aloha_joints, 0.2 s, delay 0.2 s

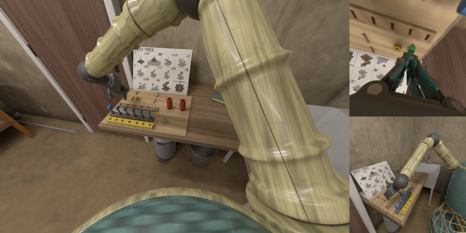R joints 135 -13 53 89 -79 -62 107, 758 267 104, 61 -17 -77, 27 96 0, 7. Torso joints 464. Base. Camera 133 -4 477, 72 -4 -69, -6 -100 0
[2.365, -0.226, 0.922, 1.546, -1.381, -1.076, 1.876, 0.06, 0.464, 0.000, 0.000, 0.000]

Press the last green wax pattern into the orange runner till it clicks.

[2.407, -0.092, 0.861, 1.667, -1.412, -1.057, 1.891, 0.00, 0.465, 0.000, 0.000, 0.000]
